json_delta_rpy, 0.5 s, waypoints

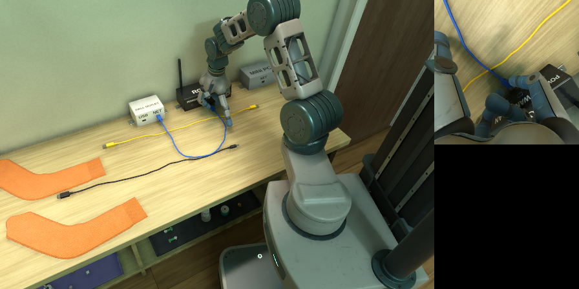R 235 -557 787, 4 -13 -99, 35 -93 13, 84, tips 0 -126 136, 20 0 158, 0 -23 98, -20 0 158. Base. Camera 371 372 1551, -12 -68 -73, -99 14 2

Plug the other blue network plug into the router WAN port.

{"arm": {"position": {"x": -3.6, "y": -3.1, "z": -17.4}, "rotation": {"roll": 1.7, "pitch": 0.4, "yaw": -0.7}, "index": {"index_x": -0.1, "index_y": 0.0, "index_z": -0.5}, "middle": {"middle_x": 0.0, "middle_y": 0.0, "middle_z": -0.1}, "ring": {"ring_x": 0.1, "ring_y": 0.0, "ring_z": 0.1}}, "base": {"forward": -0.1, "left": 0.0, "turn_left": 0.0}}
